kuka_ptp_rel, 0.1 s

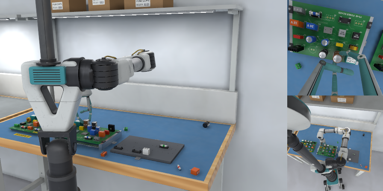R joints 93 25 -98 102 -90 84 -154, 438 4 76, -1 -4 -100, 64 77 -3, 55, tips 0 53 154, 22 11 202, -21 10 202. Torso joints 379. Base. Camera -1045 -452 599, 97 9 -25, 8 -100 -2

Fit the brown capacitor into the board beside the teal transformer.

GRIP(39.7)
